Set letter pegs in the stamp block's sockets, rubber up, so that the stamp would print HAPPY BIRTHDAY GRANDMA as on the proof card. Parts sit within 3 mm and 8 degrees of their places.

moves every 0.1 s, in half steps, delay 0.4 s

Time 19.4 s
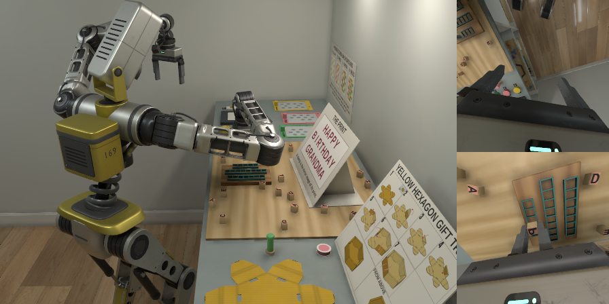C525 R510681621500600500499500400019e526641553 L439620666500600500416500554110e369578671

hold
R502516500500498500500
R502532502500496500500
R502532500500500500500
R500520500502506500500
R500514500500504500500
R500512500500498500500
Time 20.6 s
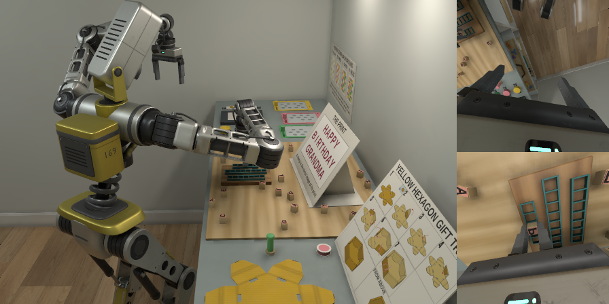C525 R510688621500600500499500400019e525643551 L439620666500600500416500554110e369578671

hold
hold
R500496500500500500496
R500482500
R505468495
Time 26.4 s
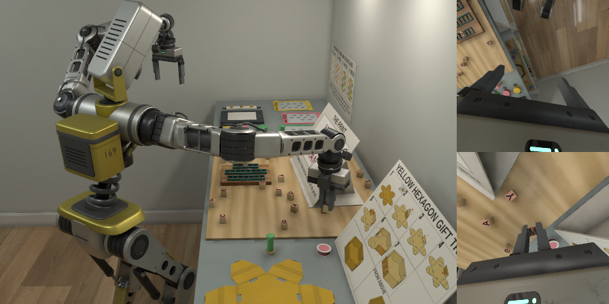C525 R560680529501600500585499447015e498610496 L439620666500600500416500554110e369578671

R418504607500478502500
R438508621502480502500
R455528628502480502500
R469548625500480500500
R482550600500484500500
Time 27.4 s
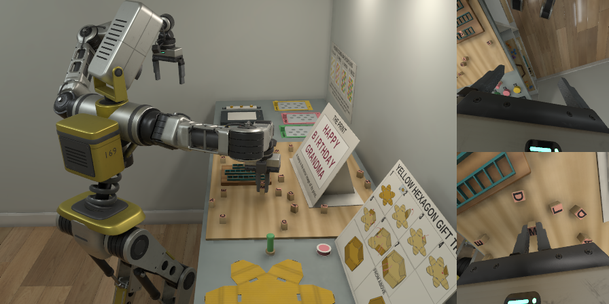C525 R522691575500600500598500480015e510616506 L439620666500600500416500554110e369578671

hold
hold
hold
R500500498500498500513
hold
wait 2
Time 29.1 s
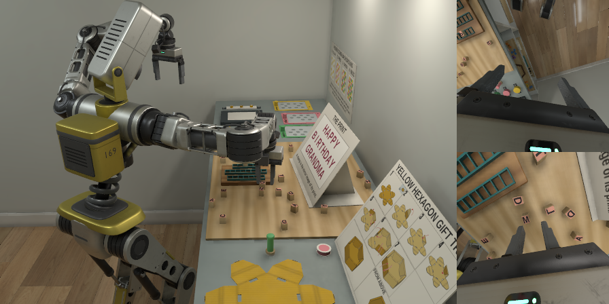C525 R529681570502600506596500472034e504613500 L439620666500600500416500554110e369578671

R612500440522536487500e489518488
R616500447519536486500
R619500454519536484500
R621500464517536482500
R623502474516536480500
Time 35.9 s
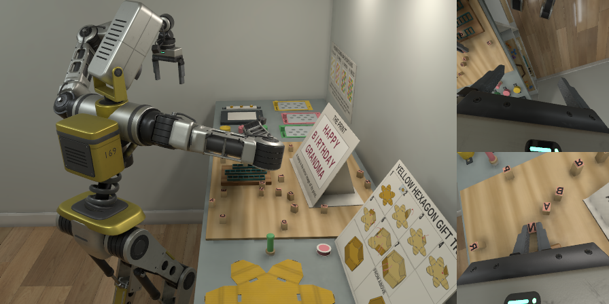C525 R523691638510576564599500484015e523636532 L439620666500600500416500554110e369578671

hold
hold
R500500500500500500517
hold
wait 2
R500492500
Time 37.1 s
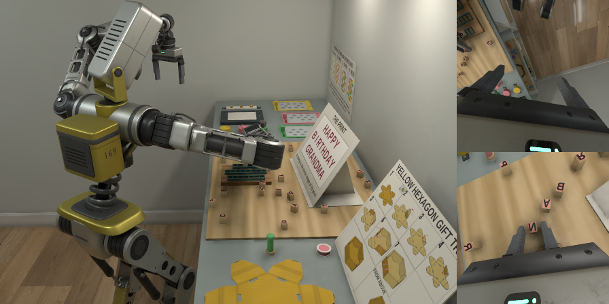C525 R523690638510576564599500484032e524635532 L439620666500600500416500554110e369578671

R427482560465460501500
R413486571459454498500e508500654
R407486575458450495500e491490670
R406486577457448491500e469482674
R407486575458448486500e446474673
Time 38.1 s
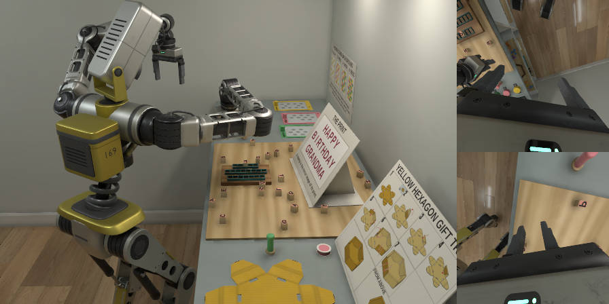C525 R488676666493599511587501549032e516629593 L439620666500600500416500554110e369578671

hold
R500500500500500500500
hold
hold
B500500498
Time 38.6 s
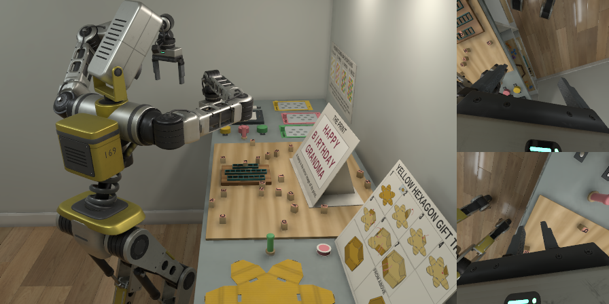C525 R480674673500600500579500561032e506626606 L439620666500600500416500554110e369578671

B500500490
B500500480
R502500500 B500500469
L502500500 B500500458
R502500498 B500500449
L502500498 B500500441
B500500435
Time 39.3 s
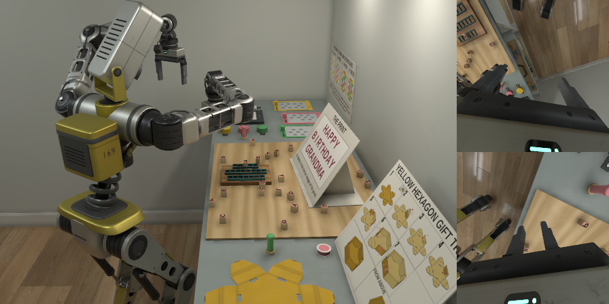C525 R486674668500600500582500557032e508626600 L444620664500600500419500559110e374578672

B500500429
R502500500 B500500425
L502500500 B499500422
B499500421
B500500422
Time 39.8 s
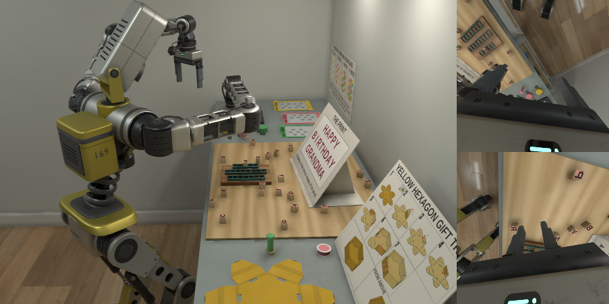C525 R505674646500600500593500537032e511626574 L464620651500600500434500575110e397578675

B500500424
B500500427
B500500431
B500500438
B500500446
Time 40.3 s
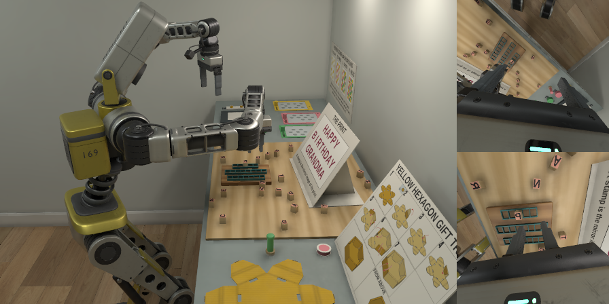C525 R522674612500600500600500508032e506626541 L484620628500600500459500591110e427578671

L498500502 B500500454
R498500502 B500500463
B500500474
B500500485
R500500502 L498500502
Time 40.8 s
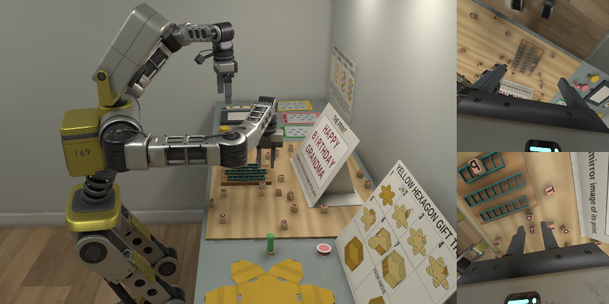C525 R527674583500600500599500485032e496626518 L494620608500600500481500598110e448578663

hold
hold
hold
R516502488508500498496 L509518494500490500460
R537506474518500496500 L520542490500476500460
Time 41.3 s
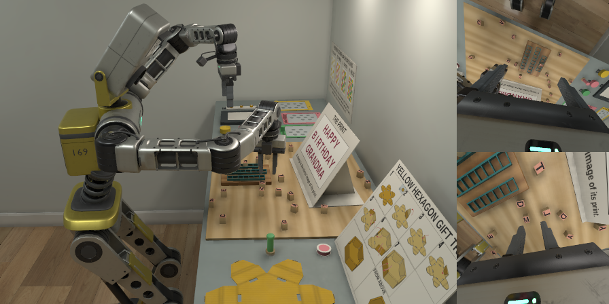C525 R527674577500600500598500480032e494626514 L495620603500600500486500599110e453578660

R568512453531502493500 L535578480500458500460
R591516438541502491500 L547606472500442500460e535524472
R605516427547504490500 L555620468500432500460e543530460
R607516424549504490500 L557622468500430500460e546538456
R601516428549502488500 L555620470500432498500e545544452
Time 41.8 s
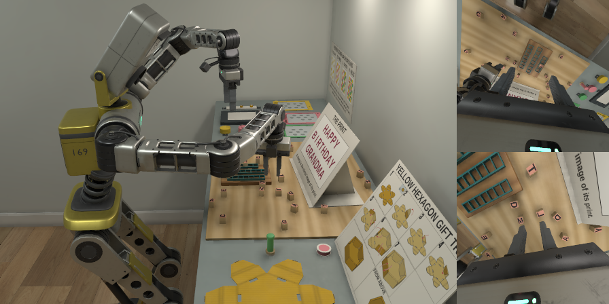C525 R535676572502599513598500480028e492629506 L500629601500600500469500595070e456580658

R595516435544502487500 L553618470500434498500e543548450
R577518447535502491500 L553616470500436498472e542556446
R552522467523502493500 L555616470500436498500e541564440
R525520484511500496500 L544602474500448498500
R509512496 L529578482500464498500
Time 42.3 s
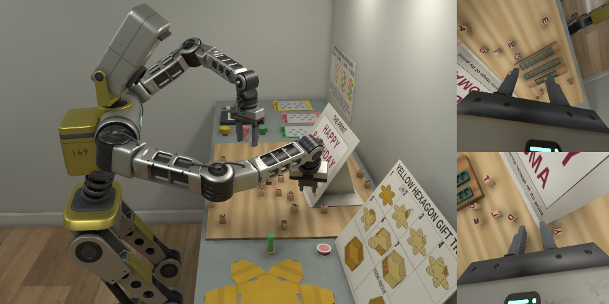C525 R563680552512584554597500477028e489638497 L514661593500600500418499558030e468591646

L515546493500482498500
R498502502500500500500 L506520499498494500500
L502506500
R500500500
hold
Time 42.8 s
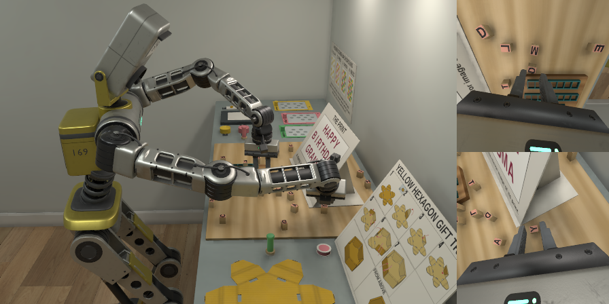C525 R570684547515577562597500477028e490639503 L524685587500600500402500521028e476605635

hold
hold
L498514502502502498500
L498526502
L498530500500502500500
L500526500
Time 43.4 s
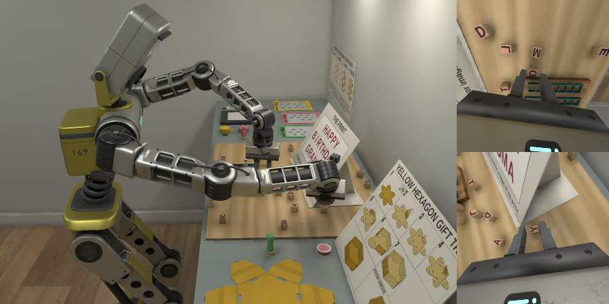C525 R570684547515577563597500477028e490639503 L524686587500600500402500520028e476606635

L502518500
L500508500500500500488
hold
L500500500
hold
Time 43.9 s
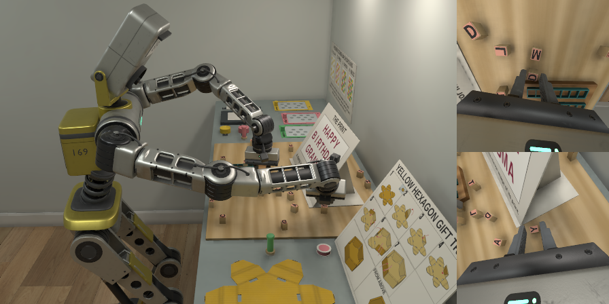C525 R570684547515577562597500477028e490639503 L524692587500600500402500522028e477609634

L500496500500500500495
L500482500
L498464500500504500500
L490448510500518500500
L480442523500536500500
L467458538500562502500e482464551
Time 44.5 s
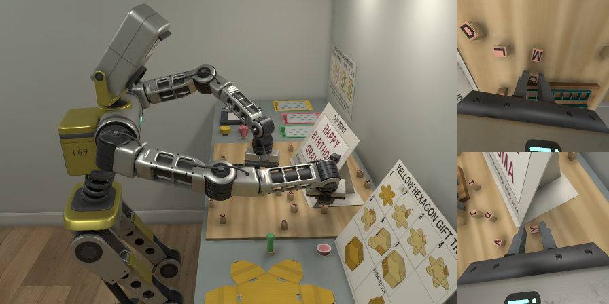C525 R570684547515577562597500477028e490639503 L524692587500600500402500522019e476608635

L455482548500584502500e481476563
L450496553500594502500e478488572
L450500555500596500500e474494573
L450502555500596500500e472496569
L453502551500590502500e472502563
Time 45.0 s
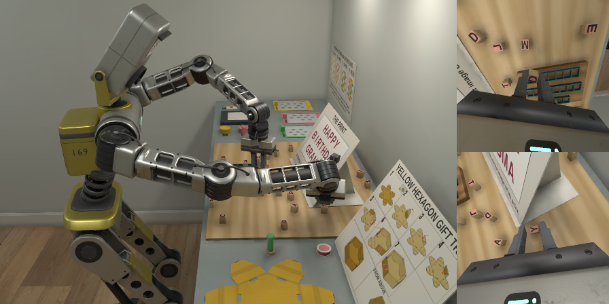C525 R570684547515577563597500477028e490639503 L518680593500600500416500555019e472600646

L465500538502568502500
L477502525502544502500
L488504513500522500500
L496508503
hold
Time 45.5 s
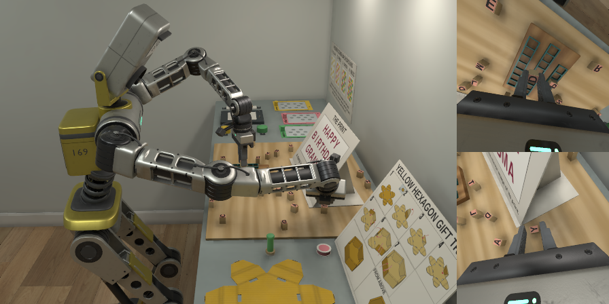C525 R570684547515577562597500477028e490639503 L505680608500600500487500599019e465599663

hold
hold
hold
hold
R500514500 L498516500500498500500
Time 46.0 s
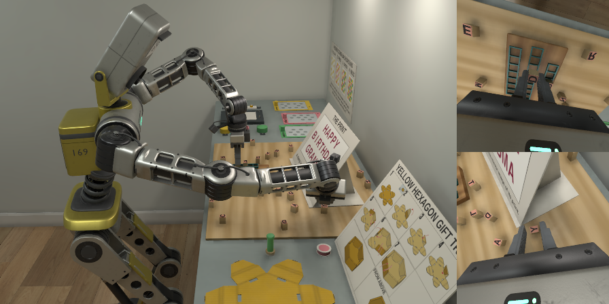C525 R570684547515577562597500477028e490639503 L503681610500600500501500600019e465600665

R498528500 L498532500
R498534502 L498530500500502500500
R500528500 L500520502500506500500
R500516500 L500514500
R500508502 L500512500500498500500
L500508500
hold
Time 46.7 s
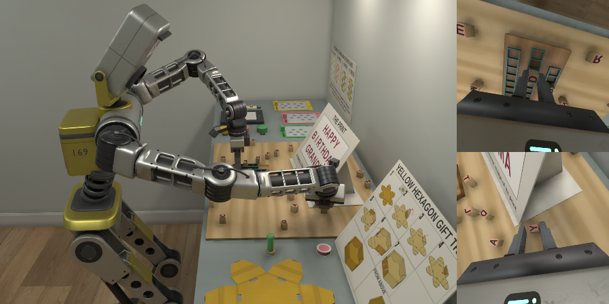C525 R570690547515577562597500477028e490642504 L503686610500600500502500600019e466603665

hold
hold
R500500500500500500488 L500500500500500500510
L500500500500500500509
hold
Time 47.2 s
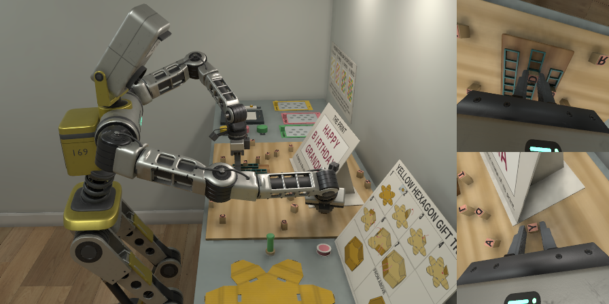C525 R570691548515577563597500477028e490642505 L503689610500600500501500600019e466604665

R500500498500500500495
R500490498 L500490500
R500474500 L500474502500498500500
R493460504500502500500 L503470514500490500500
R479454508500508500500 L507480533500478500500
R470454511500512500500 L509486545500470500500
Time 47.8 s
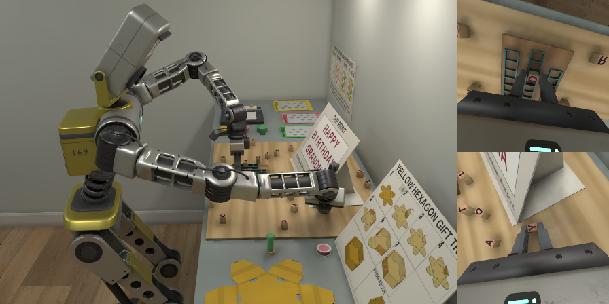C525 R570691547515577563597500477019e490642504 L503688610500600500501500600028e466604665

R459464519500516500500 L513492554500464500500e481490525
R447482528500522500500 L518496568500456500500
R435496532502526502500 L520498577500450500500
R428498538502528502500 L520500584500444500500
R413498551500534502500 L525500601500432500500e469524545
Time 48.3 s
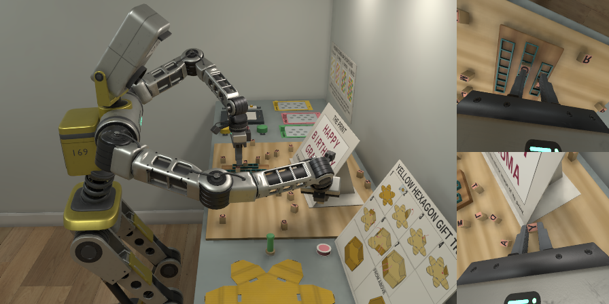C525 R565680549520577561595499470019e486641490 L504683617500600500484500599028e462601670

R401498564500540502500e481516479 L529500619500424500500
R401500574500542500500e495526505 L528502625500420500500e470530541
R406500579500544500500e515526532 L530500624502418500500e476530534
R412500586500546502500e534520562 L530502624502418500500e484522522
R415500591502548502500e544520593 L529502619500422500500
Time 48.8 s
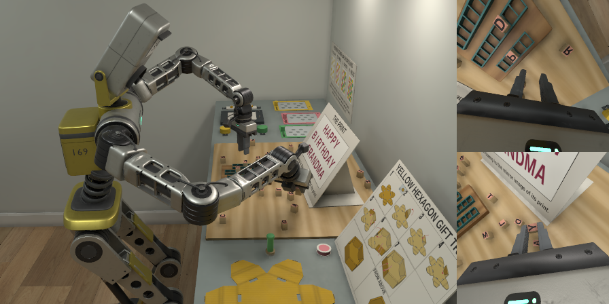C525 R545679560536577553583499445019e478643477 L511682641500600500435500576028e453604681

R422498596502548500500e546522623 L521510592500440500500
R427498601500548500500e540522651 L514516558500462500500
R434498606500548500500e533496669 L508516527502482500500
R439500609500546500500e522460673 L504510507
R445500610500544500500e504434675
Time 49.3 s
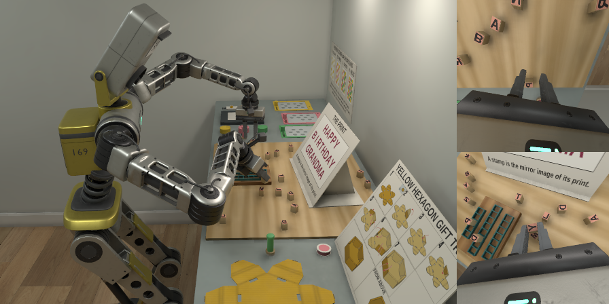C525 R521679582554577534554500416019e486649497 L518683674500600500401500511028e450610687

R453500606500542500500e483430663
R466500583502534500500e474446620
R479502554502520502500e476460579 L500500498
R491504524502510502500e489476533
R498506509e496488511
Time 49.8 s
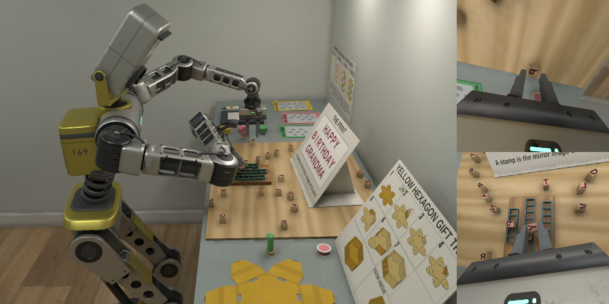C525 R504679611564576508513499401019e489639542 L520686679500600500400500499028e450612686

hold
hold
hold
hold
hold
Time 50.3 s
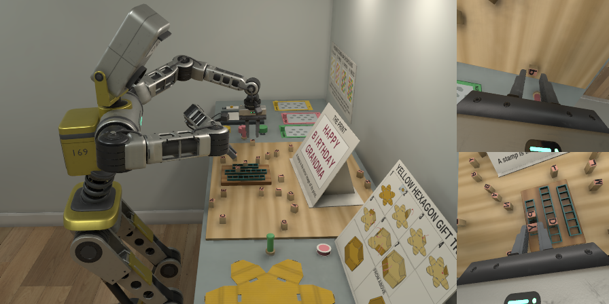C525 R501680621565576500499500400019e486633553 L520685679500600500400500499028e450611686

R500516500500498500500 L500514500
R502532500500496500500 L500526500500498500500
R502532502500500500500 L500532500
R500520500500506500500 L500526500
R498514500 L500518500
R500512500500498500500
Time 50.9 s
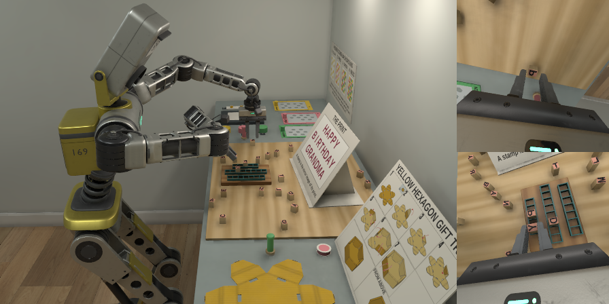C525 R501683621564576501501500400019e486634552 L520688679500600500400500499028e451613686

R500508500
L500500500
hold
hold
R500502500500500500510 L500500500500500500488
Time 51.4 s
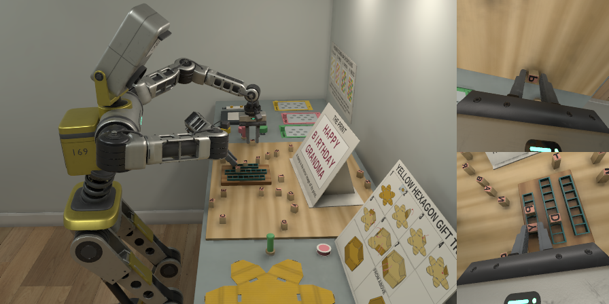C525 R501687621564576500499500400019e485636553 L520692679500600500400500498028e452615686

R500502500500500500509
L500500500500500500495
hold
R500490500 L500490500
R502474500 L500474500
R517466492499500504500 L498456488500492500500
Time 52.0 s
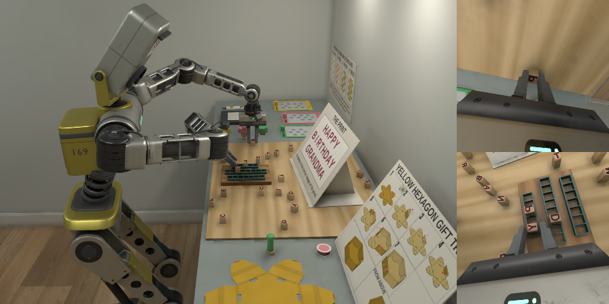C525 R501687621565576500499500400028e485636553 L520692679500600500400500498019e452615686

R541472481500498508500 L491442469500476500500
R574484464501496514500 L486448442500454500500e487480505
R601494446500496518500 L479470412500434500500e494484499
R614498429499496523500 L476490395498420500500e508480488
R612498419499494525500 L475498389498414500500e516474478
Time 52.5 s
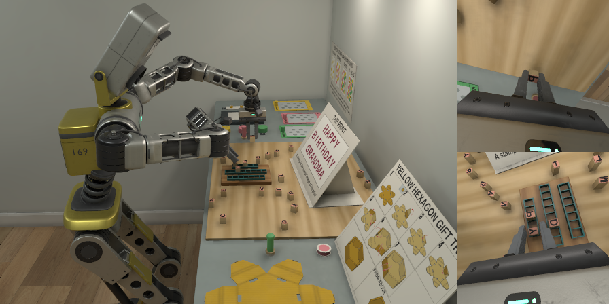C525 R505682620562578500500500400028e487633550 L519684676500600500400500490019e450610687

R601500409501494522500 L472502387498412500500e522472471
R591500397499494523500 L470502388500410500500
R574500384499494523500 L472500387500412500500
R558500375499494523500 L473500391498414500500
R537502367499494523500 L477500409498428500500
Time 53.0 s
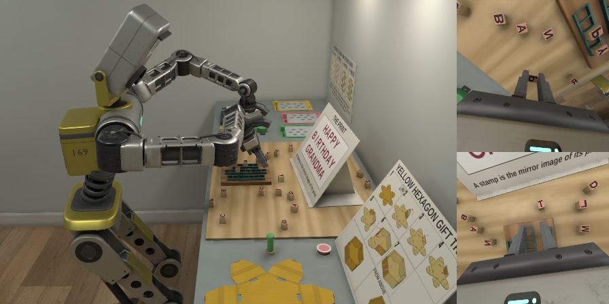C525 R533681600545589502505500400028e493631529 L512680649500600500431500427019e452604683

R516500364497494523500 L484502436500448500500
R498500364497494523500 L490504463500470500500
R482500365497494523500 L497506484498486500500
R468502368497494523500
R457506374497494523500 L500502502500500500500
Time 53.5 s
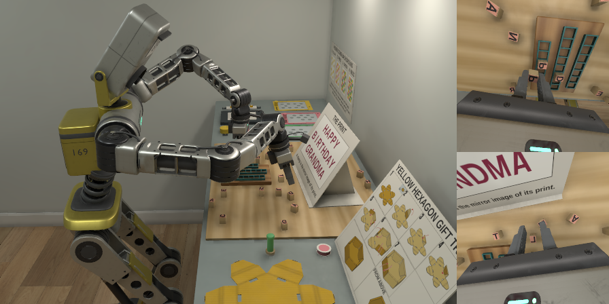C525 R547681566524597503510500400028e492631506 L506680623500600501493501400019e460599672

R458512396496496521500
R469520429497498515500
R482522461498498509500
R492516483
R499508496
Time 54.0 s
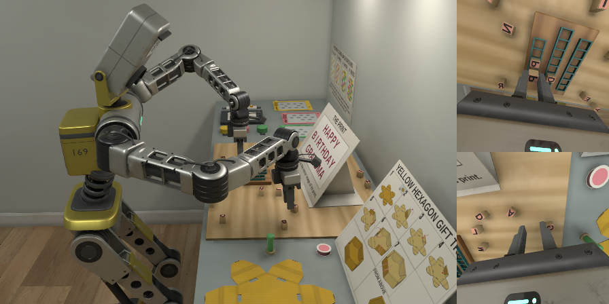C525 R538682532504600501515500401028e484631483 L505681621500600500499500400019e460599671

hold
hold
hold
hold
hold
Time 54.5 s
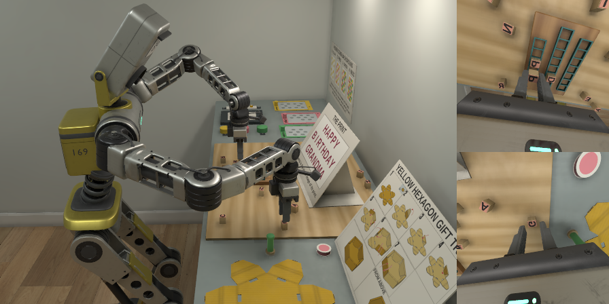C525 R536686527500600500516500401028e482633479 L506681622500600500499500400019e460599671

R500514502500504500500 L500518498500502500500
R501526504500506500500 L498532498
R500532502 L500530500500498500500
R500526500 L500520500500494500500
R500516500 L500514500
R500508500 L500512500500502500500
L500508500
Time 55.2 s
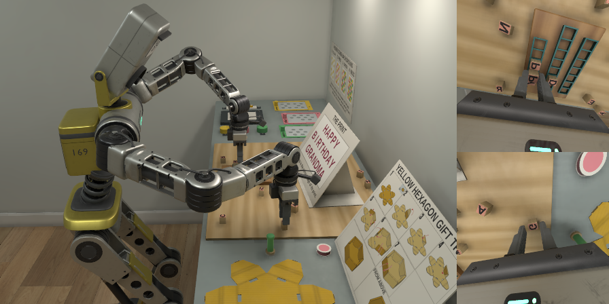C525 R536690527500600500513500401028e482634480 L505686621500600500499500400019e462601670

hold
hold
R500500500500500500488 L500500500500500500510
L500500500500500500509
hold
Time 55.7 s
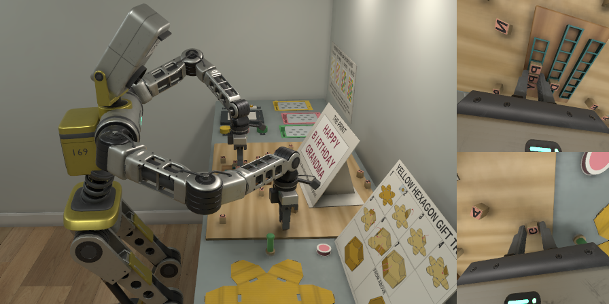C525 R536692527500600500513500401028e482635480 L505688621500600500500500400019e462602670

R500500500500500500495
R500490500 L500492500
R500474500 L502476502e494482499
R500454508500490500500 L513468512500504500500
R497442523500472500500 L530474526500508500500
R493448546500448500500 L552486544500514500500
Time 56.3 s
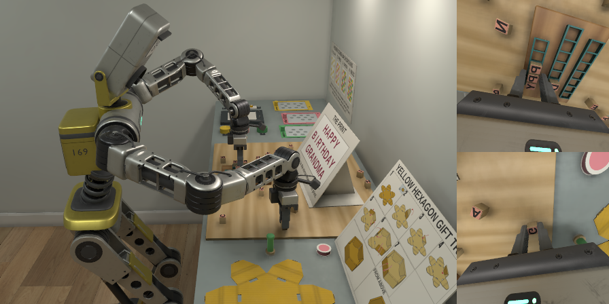C525 R536692527500600500513500401019e482635480 L505688621500600500500500400028e462602670

R490472568500422500500 L569496557500518500500
R486492579500404500500 L565506556500518500500
R485498583500398500500 L548514543500512500500
R485498585500396500500 L528516525500508498500
R487500584500396500500 L512512510
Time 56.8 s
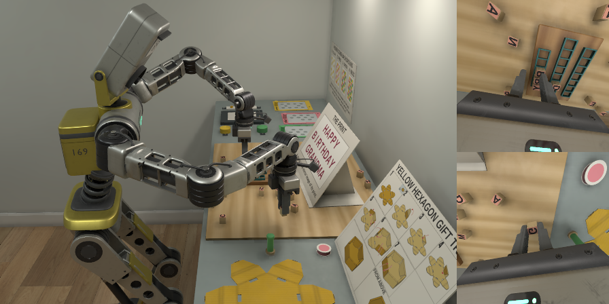C525 R535680534500600500541500409019e485630485 L514682628500600500492500400028e462603671

R487502584500396500500 L502508502
R485502585502396500500
R485500585502398500500
R487500584500398500500
R487500584500396500500
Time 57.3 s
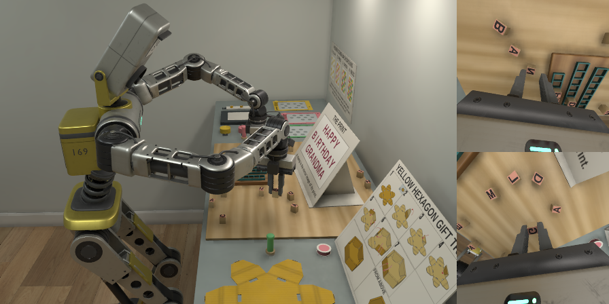C525 R531680557500600500598500481019e491630500 L523686637500600500483500401028e464607671

R487500584500396500500
R487498584500396500500
R487500583500398500500
R488502568502416500500
R491502547502440500500
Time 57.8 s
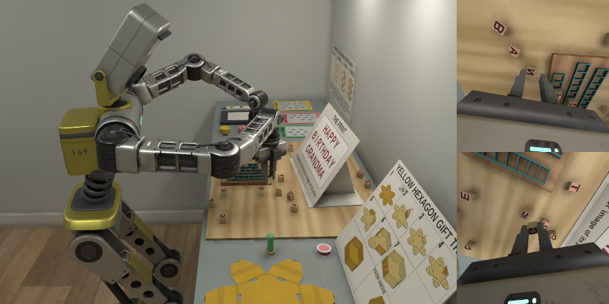C525 R527680580500600500571500571019e494629519 L523686636500600500483500401028e464607671

R496502528500466500500
R498506511500486500500
R500506502
hold
hold
